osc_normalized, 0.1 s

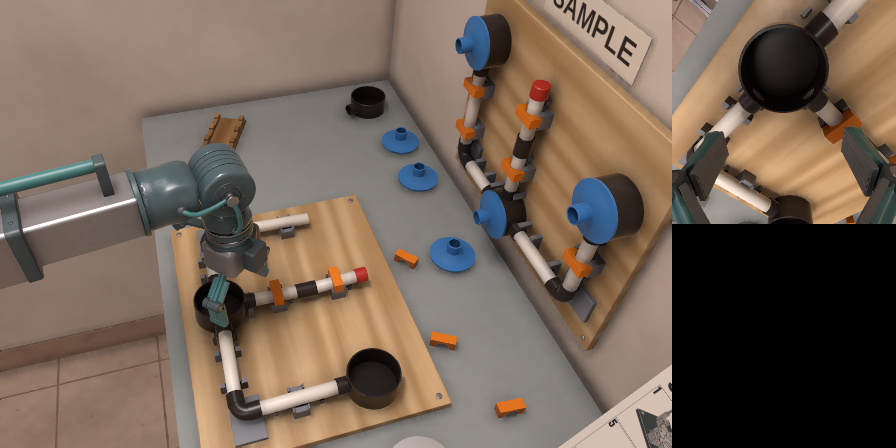R 705 100 943, 0 -4 -100, 69 72 -3, 96. Base. Camera 682 -455 1662, 20 66 -72, 96 -28 1

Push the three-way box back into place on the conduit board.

[-0.028, 0.027, -0.018, 0.012, 0.016, 0.000, -1.00, 0.000, 0.000, 0.000]
